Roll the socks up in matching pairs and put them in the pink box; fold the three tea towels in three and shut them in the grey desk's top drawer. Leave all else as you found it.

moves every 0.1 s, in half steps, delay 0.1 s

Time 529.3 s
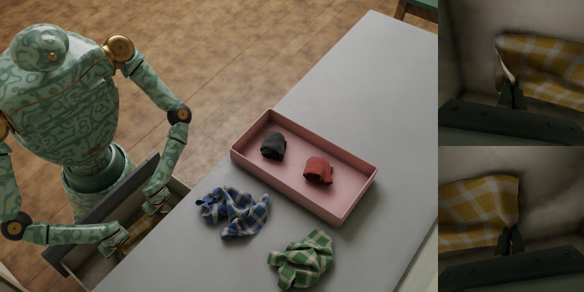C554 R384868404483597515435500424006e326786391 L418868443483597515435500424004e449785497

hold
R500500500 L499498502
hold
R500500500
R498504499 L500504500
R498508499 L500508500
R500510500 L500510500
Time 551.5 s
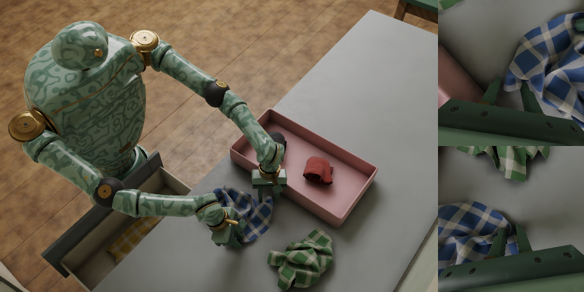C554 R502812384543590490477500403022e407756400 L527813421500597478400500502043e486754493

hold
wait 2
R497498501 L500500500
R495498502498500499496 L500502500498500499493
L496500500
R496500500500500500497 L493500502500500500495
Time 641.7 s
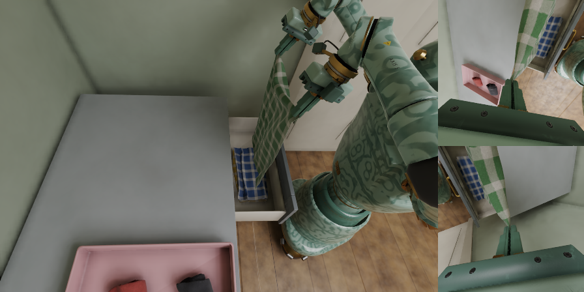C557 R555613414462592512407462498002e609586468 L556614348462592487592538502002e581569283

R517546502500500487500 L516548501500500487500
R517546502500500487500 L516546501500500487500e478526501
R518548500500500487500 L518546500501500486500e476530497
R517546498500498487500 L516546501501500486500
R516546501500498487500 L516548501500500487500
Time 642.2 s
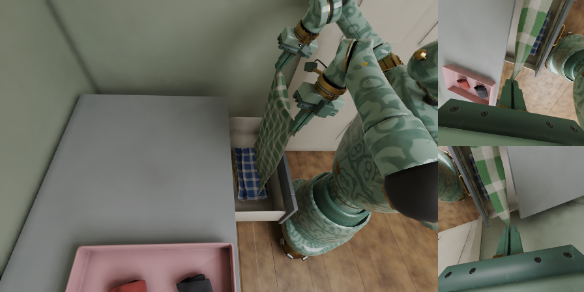C557 R559626414474596512404474498002e607591470 L560626348474596488597526502002e576575282

R516544501501500488500 L516546501500498487500
R516538501502500490500 L515538499500500491500
R515530499502500495500 L515530499500500496500
R515526499502500495500 L515524499500500496500
R514526501 L514524501
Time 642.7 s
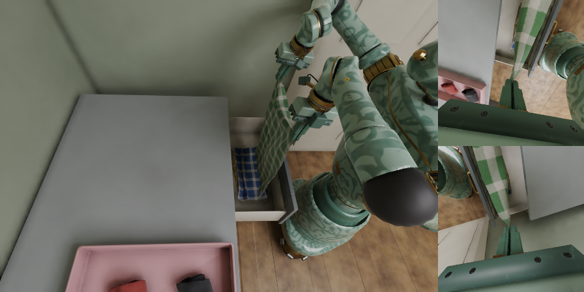C557 R562636414481597512402482497002e606595470 L564637348482598487598518502002e572580283

R513526500500500496500 L513526500500500496500
R513524500500500496500 L513526500498500496500
R513524500502500495500 L513524500498500496500
R513522500 L514522501498500496500
R509514500 L509516500
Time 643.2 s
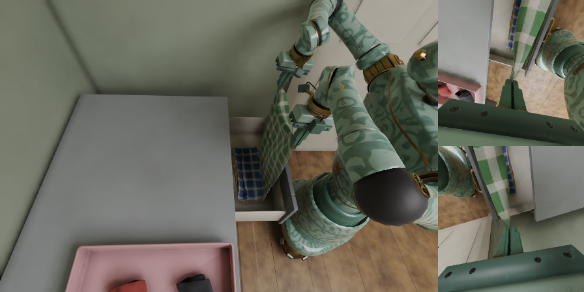C557 R565643414485598513401485497002e606597471 L567643348485598486599515502002e571582283

L504506500
hold
hold
hold
hold
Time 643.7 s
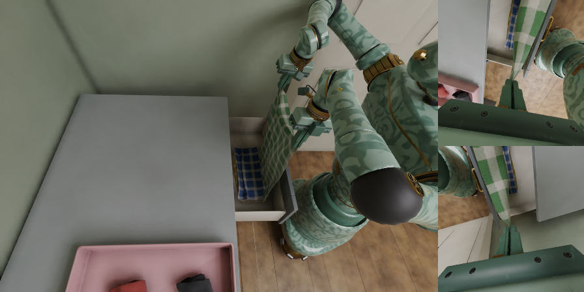C557 R566644414486598513401486497002e606598472 L568645348486598486599514502002e570583284

L500498500
hold
hold
hold
hold
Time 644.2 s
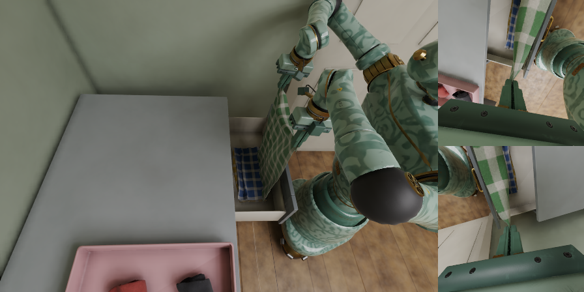C557 R566644414486598513401486497002e606598472 L568645348486598486599514502002e570583284

hold
hold
hold
hold
hold
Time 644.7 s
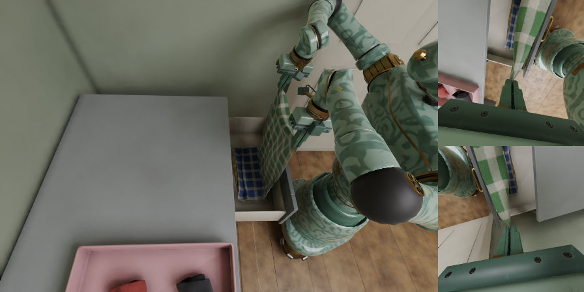C557 R566644414486598513401486497002e606598472 L568645348486598486599514502002e570583284

hold
hold
hold
hold
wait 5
R504494500 L503498501
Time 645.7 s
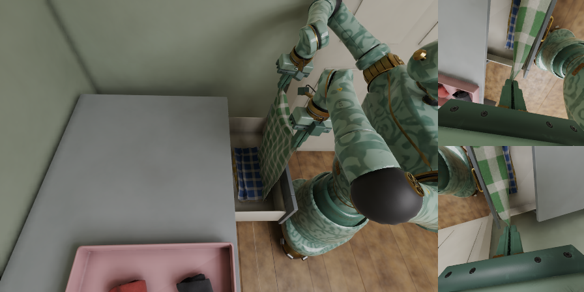C557 R566644414486598513401486497002e606598472 L568645348486598486599514502002e570583284

R507488501502500499500 L505498502
R507484501 L507498501501500497500
R506484499 L507500501
R506486499 L507500501
R507486501 L507500501500498500500
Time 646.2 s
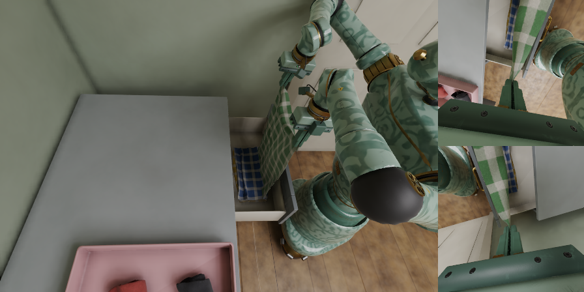C557 R567642414486598514401486497002e607595471 L569645348487598486599513502002e570583284

R505490502
hold
hold
hold
L502498499
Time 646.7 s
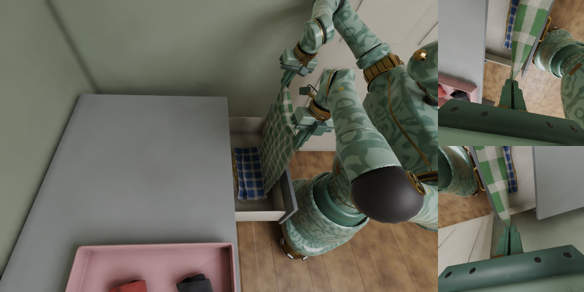C557 R568640414486598514401486497002e608595471 L569645348487598486599513503002e570583284

hold
hold
hold
hold
hold
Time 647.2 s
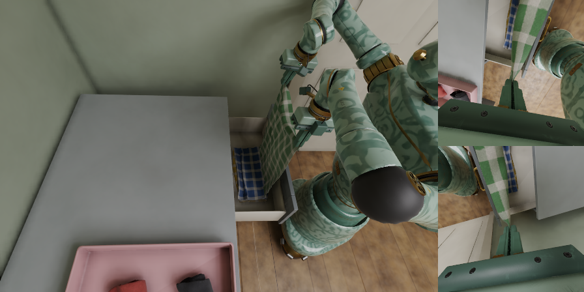C557 R568640414486598514401486497002e608595471 L570645348487598486599513503002e570583284

hold
hold
hold
hold
hold
hold
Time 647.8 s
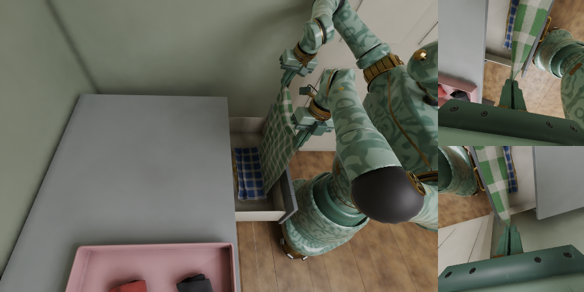C557 R568640414486598514401486497002e608595471 L570645348487598486599513503002e570583284

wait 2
R502506499 L503508501
R502514499500502500500 L503516501500502500500
R503520501 L502520499
R503520501 L501520497
R497522499e494520506 L497522499
R490524498e488526502 L493524499
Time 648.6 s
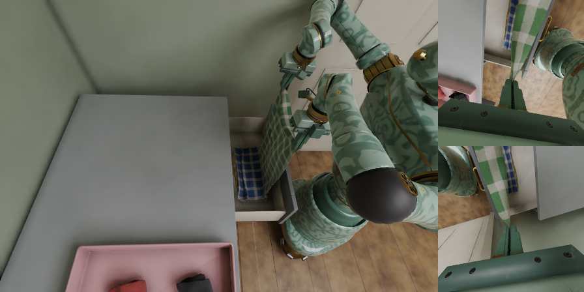C557 R568644414486598514401486498002e607597472 L570648348487598486599513502002e569585285

R487526500 L487526500
R486526499 L484528499
R478528498 L478528498
R470528498 L471528497
R463528499 L465528498
